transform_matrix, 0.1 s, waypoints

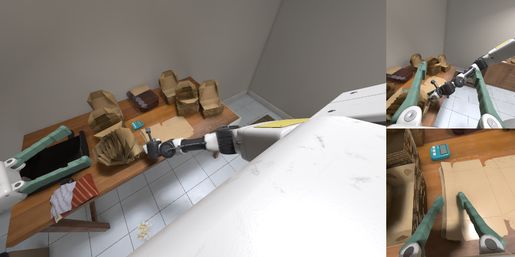R 686 -63 29, 70 -1 -71, 0 -100 1, 40. L 477 125 462, 26 -96 -7, -96 -26 -4, 124. Head -34 52. Camera 147 -42 767, 51 -34 -79, -55 -83 0
right matrix: 0.711 0.001 0.703 0.686 0.009 -1.000 -0.008 -0.063 0.703 0.012 -0.711 0.029; gripper: 0.040
left matrix: -0.021 -0.965 0.263 0.477 -0.078 -0.261 -0.962 0.125 0.997 -0.041 -0.070 0.462; gripper: 0.124
head: -0.587 0.904

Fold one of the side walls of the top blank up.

right matrix: 0.717 -0.021 0.697 0.685 0.105 -0.985 -0.137 -0.065 0.689 0.171 -0.704 0.029
left matrix: -0.019 -0.964 0.264 0.477 -0.077 -0.262 -0.962 0.125 0.997 -0.039 -0.070 0.463
